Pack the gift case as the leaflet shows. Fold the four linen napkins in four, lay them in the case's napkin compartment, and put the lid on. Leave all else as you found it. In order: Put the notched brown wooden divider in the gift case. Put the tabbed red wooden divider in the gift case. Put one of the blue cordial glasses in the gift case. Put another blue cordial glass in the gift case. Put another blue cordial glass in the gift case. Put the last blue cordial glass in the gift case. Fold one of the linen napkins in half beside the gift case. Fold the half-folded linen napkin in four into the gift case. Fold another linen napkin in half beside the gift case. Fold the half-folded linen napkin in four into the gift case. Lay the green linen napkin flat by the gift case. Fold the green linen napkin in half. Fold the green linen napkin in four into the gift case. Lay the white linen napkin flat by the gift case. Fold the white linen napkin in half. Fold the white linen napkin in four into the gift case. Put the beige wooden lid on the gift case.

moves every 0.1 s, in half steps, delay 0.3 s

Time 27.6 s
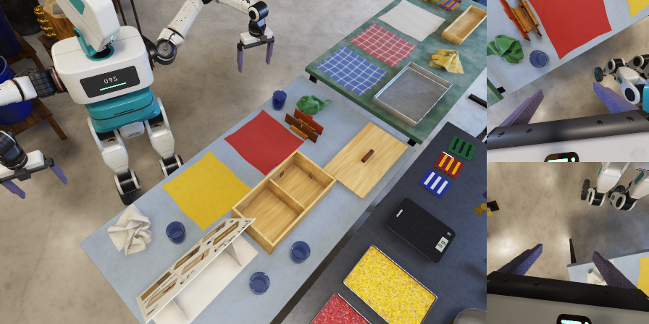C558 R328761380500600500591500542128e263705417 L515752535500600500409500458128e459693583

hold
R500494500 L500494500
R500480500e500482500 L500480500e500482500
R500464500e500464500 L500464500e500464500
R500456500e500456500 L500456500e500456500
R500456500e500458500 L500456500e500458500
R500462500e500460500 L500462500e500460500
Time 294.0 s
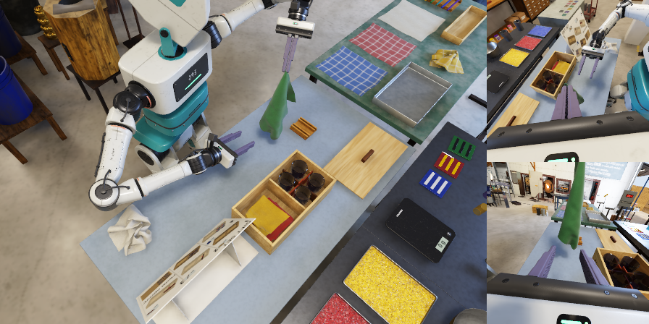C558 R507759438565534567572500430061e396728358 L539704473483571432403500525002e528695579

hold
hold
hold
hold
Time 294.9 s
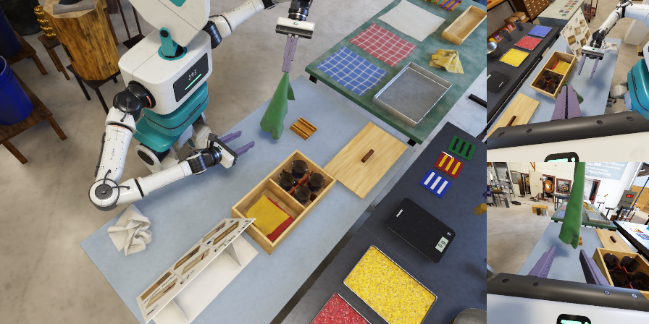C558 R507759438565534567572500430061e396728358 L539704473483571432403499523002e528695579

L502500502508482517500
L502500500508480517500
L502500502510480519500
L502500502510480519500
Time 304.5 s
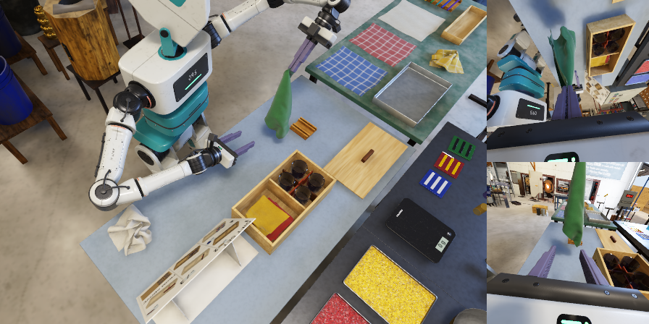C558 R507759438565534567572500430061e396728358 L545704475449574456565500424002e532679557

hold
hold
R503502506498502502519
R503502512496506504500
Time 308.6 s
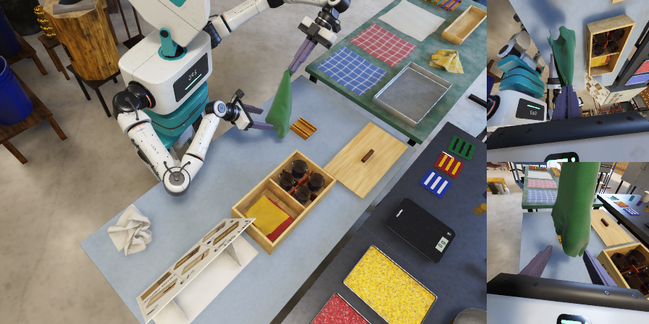C558 R528762466575557533541500409080e448737376 L545704475449574456565500424002e532679557

R513504505
R508504503
hold
hold
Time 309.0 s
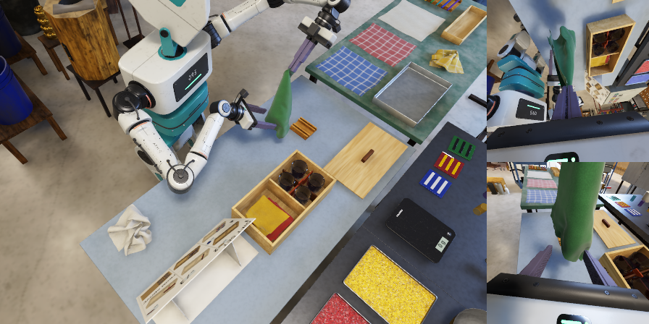C558 R532764468575557533541500409080e450737378 L545704475449574456565500424002e532679557

hold
R500500500500500500491
hold
hold
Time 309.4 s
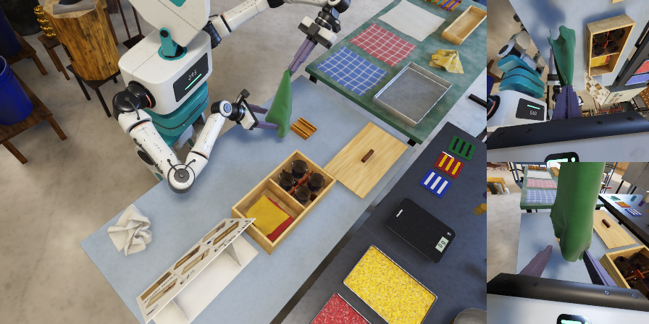C558 R532764468575557533541500409080e450737378 L545704475449574456565500424002e532679557

hold
R500500500500500500491
hold
R500500500500500500491
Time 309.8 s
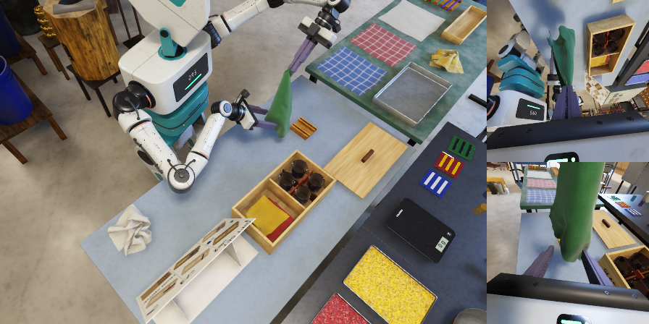C558 R532764468575557533541500409071e450737378 L545704475449574456565500424002e532679557

hold
R500500500500500500491
hold
R500500500500500500491
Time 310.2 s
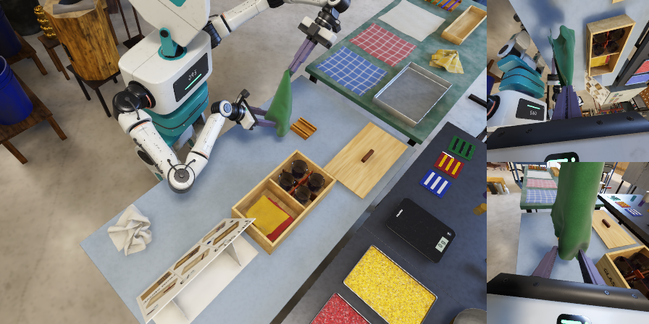C558 R532764468575557533541500409053e450737378 L545704475449574456565500424002e532679557

hold
R500500500500500500491
hold
R500500500500500500491
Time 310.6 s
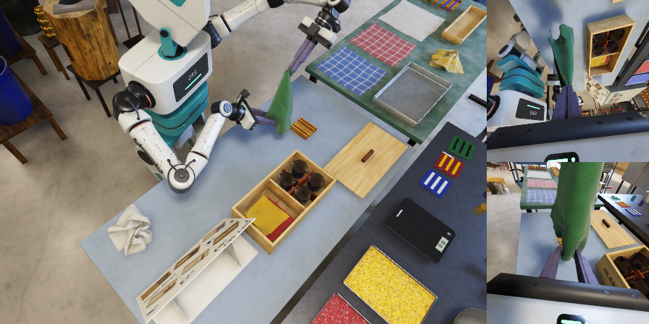C558 R532764468575557533541500409035e450737378 L545704475449574456565500424002e532679557

hold
R500500500500500500492
hold
R500500500500500500497
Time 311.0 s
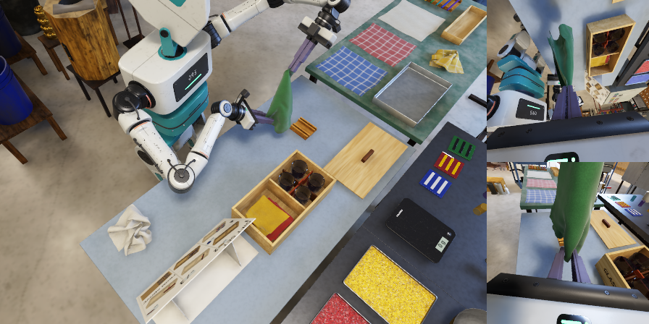C558 R532764468575557533541500409017e450737378 L545704475449574456565500424002e532679557

hold
R500500500500500500497
hold
hold
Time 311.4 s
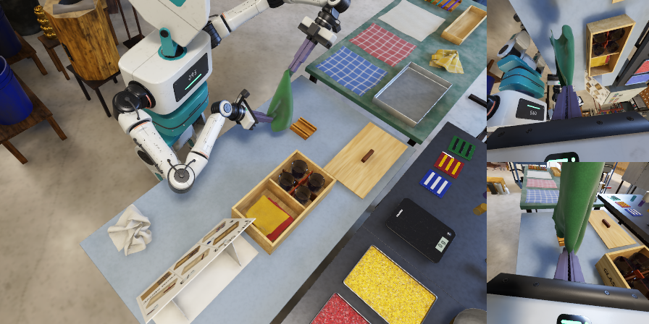C558 R532764468575557533541500409002e450737378 L545704475449574456565500424002e532679557

hold
hold
hold
hold
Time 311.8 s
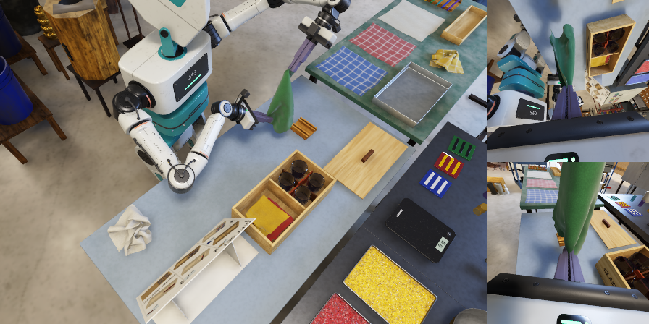C558 R532764468575557533541500409002e450737378 L545704475449574456565500424002e532679557

hold
hold
R496498498 L498502500500504496500
R493496495498498502500 L498504500497508492500e496494500
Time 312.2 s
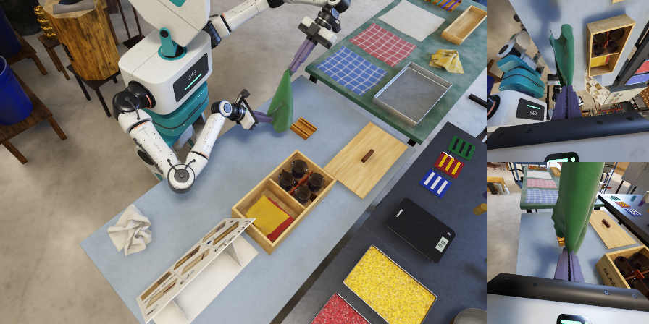C558 R532764468575557533541500409002e450737378 L545704475449574456565500424002e532679557

R489494491 L496504498493512491500
R487494489498498504500 L494506499493516489500
R485492488498496504500 L494508501490520485500
R485492488496496504500 L494510501490520483500
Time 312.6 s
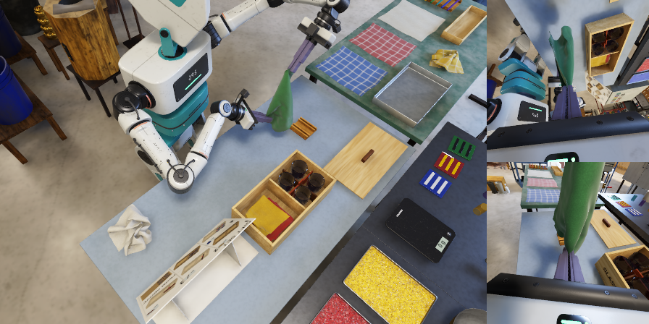C558 R531763467574558534541500409002e450736377 L544704475450575457561495421002e532679557

R483492488496496504500 L494510501490520483500
R482492486496496504500 L492508499490522485500
R482492486498496504500 L492508499490522485500
R482492486499496506500 L494508499490522483500
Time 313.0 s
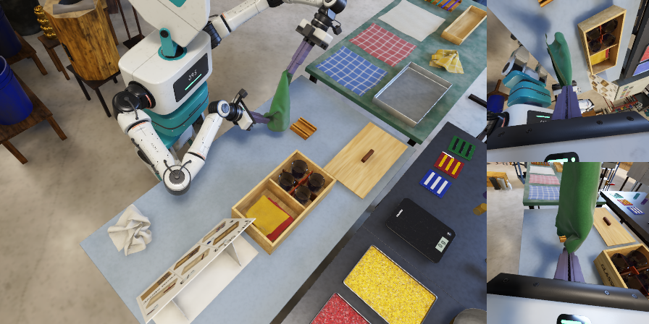C558 R527762465571561534544499410002e448733374 L543706475453578459547483413002e532679559

R482490486499496506500 L494510501488522483500
R484492486496496504500 L494510501488522485500e497500510
R483492488496496504500 L494510501490522485500
R483492488498496504500 L492508499490522483500
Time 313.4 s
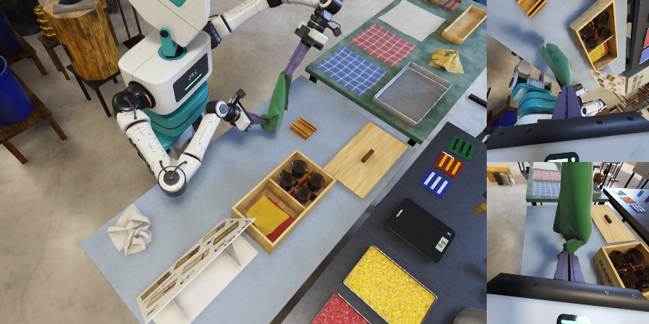C558 R523760461568564536546500411002e445729371 L541708475456581460529471409002e532681560

R482492486498496504500 L492508499490522483500
R482492486496494504500 L494508499490520483500
R482492486496494504500e485478488 L496508500490520485500
R483492488498496504500e485476488 L494508501488522485500
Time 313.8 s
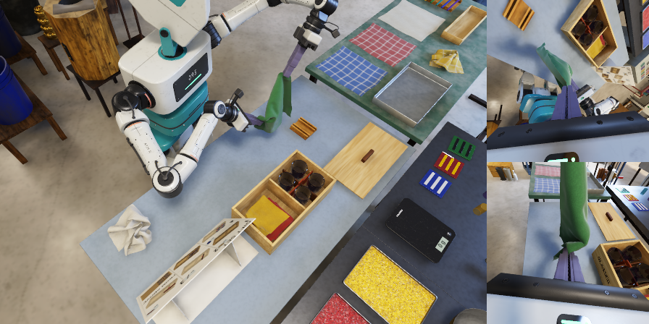C558 R520758458565567536549500413002e441726369 L540710474460583461509462408002e532681561

R482492486499496506500e485484490 L494510499488522483500
R482492486497496506500e487488491 L494510499490522483500
R482492486496496504500e487486493 L494508499490522483500
R483492488498496504500 L494508499490522483500
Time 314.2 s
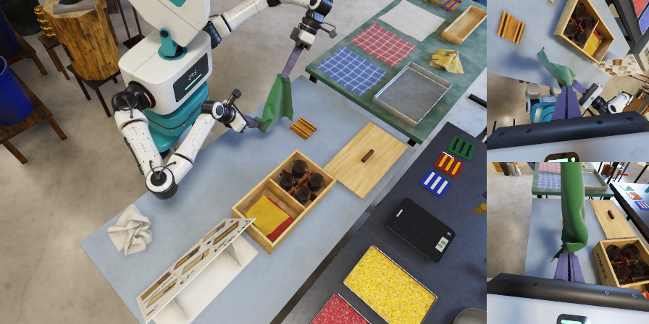C558 R516756455561570537552500415002e438722366 L539712474464585460489454412002e532682564

R482492486498496504500 L494508499490520483500
R482492486496496504500 L492508499490520485500
R482492486496496504500 L494508499490522485500
R483490488498496504500 L494508499490522485500
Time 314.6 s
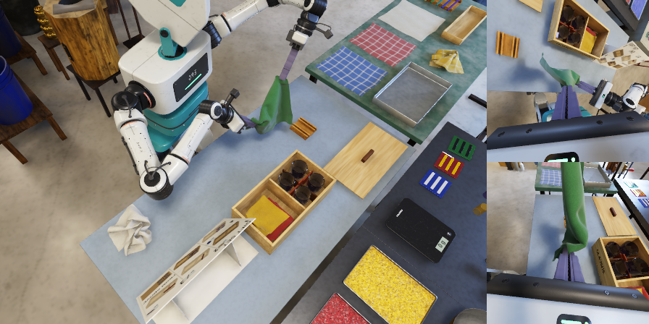C558 R512754452558573538555500416002e435720364 L537714474469586460469451419002e531684566

R483490488498496504500 L494508499488522483500
R482490486496496504500 L494508499488522483500
R483490488496496504500 L492508499490522485500
R485490490496496504500 L492508499493522489500e498500504
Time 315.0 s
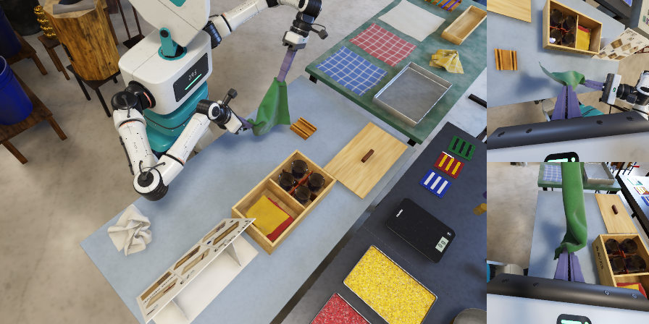C558 R508752449554575538557500418002e431718362 L536716474473586458450450429002e531686568

R491494493 L496506498497514494500
L500502500500506498500
hold
hold
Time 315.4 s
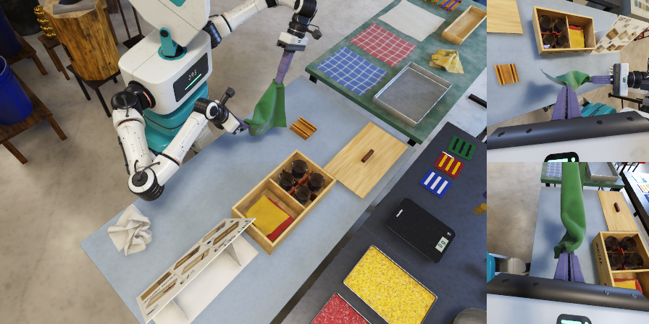C558 R505750447551577537559500419002e429715361 L534717473474586457437451440002e531686569

R493496495500498502500 L496504500497510494500
R485490488498496504500 L492508499495522490500
R482488486496496504500 L490510499493526489500
R485488488496496504500 L492510499493526489500
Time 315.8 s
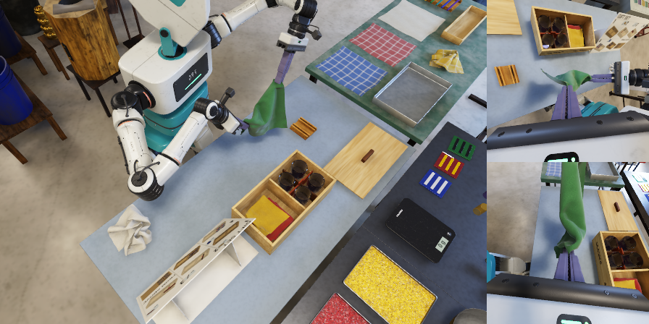C558 R505750447551578538560500420002e428715361 L534718473474587458433452443002e531687569

R485488490496496504500 L492510499495526488500
R483488488496496504500 L492510499495526490500
R483488488 L492512499495526490500
R483488488496498504500 L492512499493526489500
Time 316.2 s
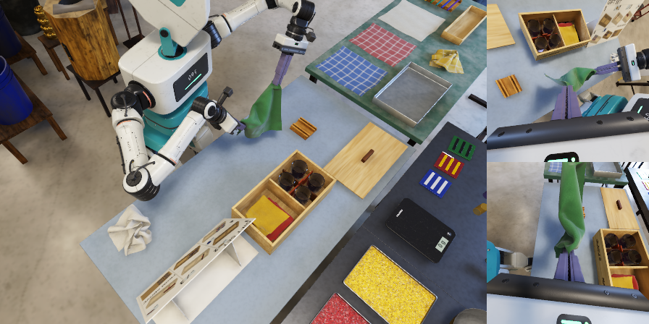C558 R501747444547580537562500421002e426713360 L532720473473587459420456460002e532688569

R483488488496496504500 L492510499493528489500
R485488488496496504500 L492510499495526488500
R485488488496496504500 L492510499495526488500e500498498
R483488488496496504500 L492510499495526488500
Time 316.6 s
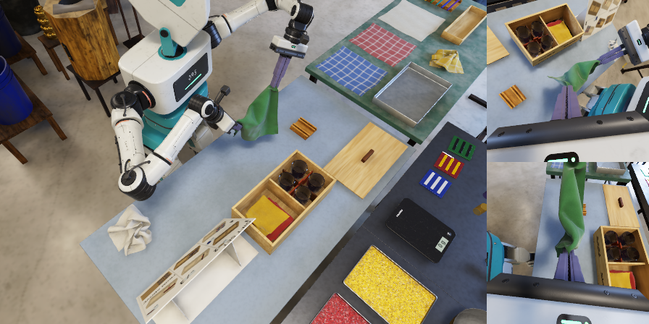C558 R497745441544582536564500423002e423711360 L531722473472587460410461479002e533690568

R483486488496496504500 L492510499495526488500
R485488488 L490512499493526489500
R485488488496498504500 L492512499493526491500
R483488490496496504500 L494510499495526490500
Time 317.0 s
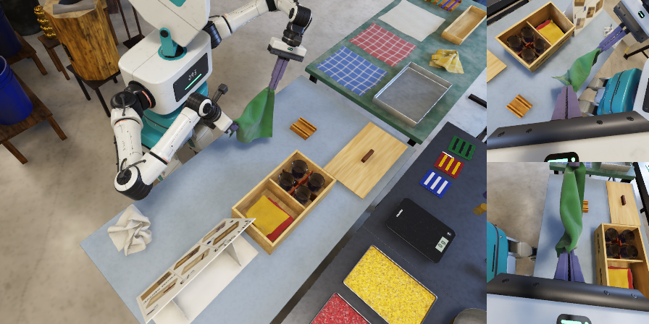C558 R493742438540584535566500425002e421709359 L529725473472588462405469499002e533690567

R485488488496496504500 L492510499495526488500
R483488488496496504500e490486499 L490512499495526488500
R483488488496496504500e488488497 L492512499493526489500
R485488488496496502500e488492497 L494510499493526489500
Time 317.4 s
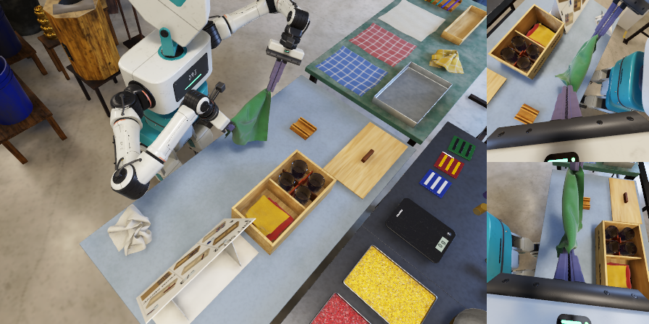C558 R490739435537586534567500426002e420708359 L527727472472589464404477519002e534692567

R485488488496496504500 L494510499495526488500
R483488488496498504500 L492510499495528488500
R483488488496498504500 L492512499495528488500
R483488488496496504500 L492510499495526490500
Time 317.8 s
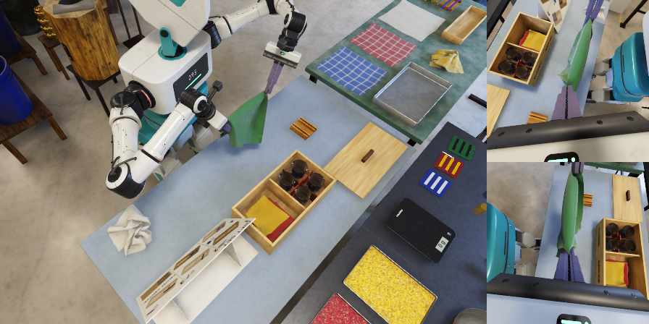C558 R486737433534588533570500428002e417705359 L525730472472590465409487539002e535693566

R485488490 L492510499495522490500
R489490491498498502500 L494508501495520490500e498498502
R491494493498498502500 L496506500495516494500
R493494495498498502500 L498504500498510496500
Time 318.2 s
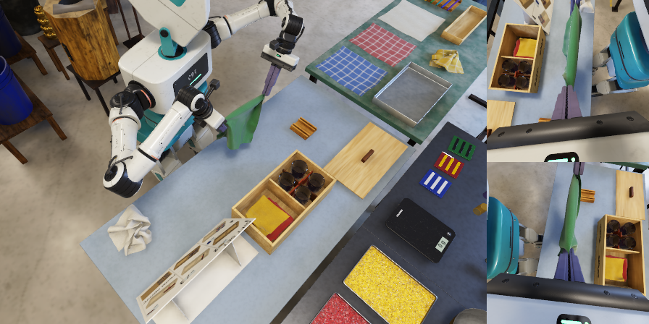C558 R483734430531590531571500429002e416704358 L523732472473590467417496556002e535694565

hold
hold
hold
hold
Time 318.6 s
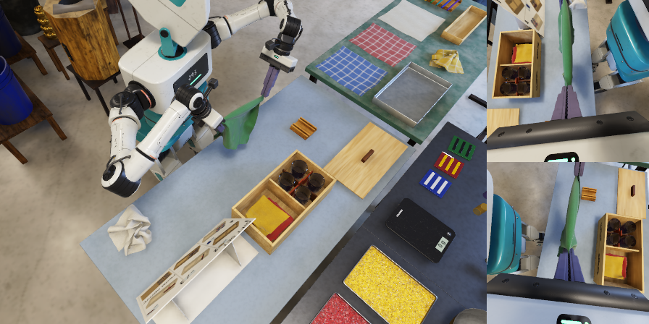C558 R481733429529591531572500430002e415703358 L523733472473591467422500563002e535694565

hold
hold
hold
hold
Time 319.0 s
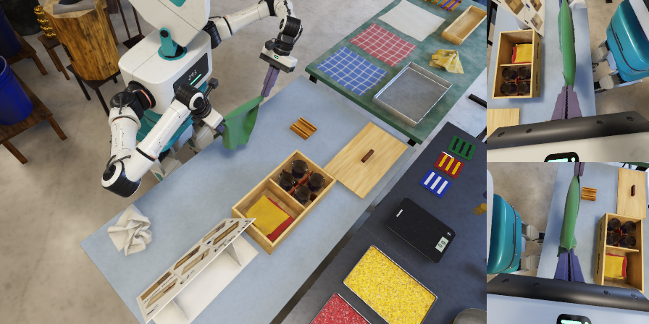C558 R481733429529591531572500430002e415703358 L523733472473591467422500563002e535694565

hold
hold
hold
hold
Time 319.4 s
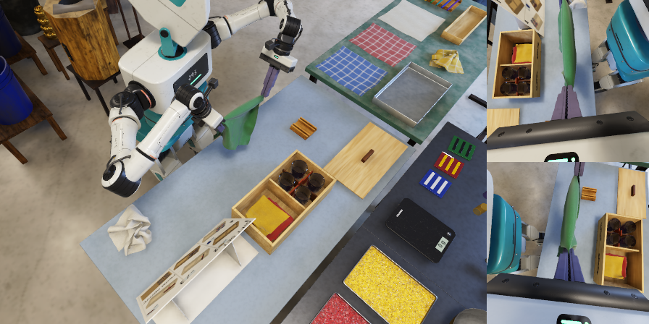C558 R481733429529591531572500430002e415703358 L523733472473591467422500563002e535694565

hold
R498500500 L500502502500502500500
R494506505502498502500 L494506505502504502500
R489512509502498504500 L489510509502504504500
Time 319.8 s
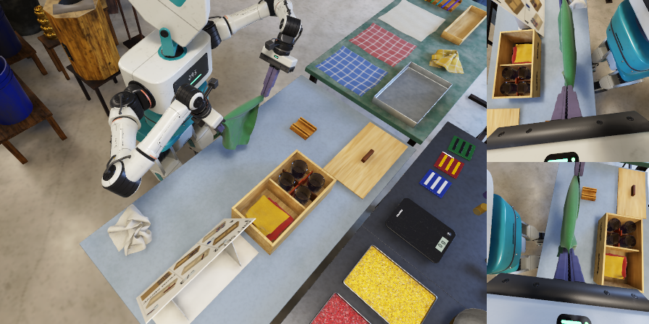C558 R481733429529591531572500430002e415703358 L523733472473591467422500563002e535694565

R483516514505496506500 L486516516504506504500
R480520518507496505500 L482522522507508505500
R476524523507496507500 L476526525509510507500
R474528523509494507500 L474528525509510509500
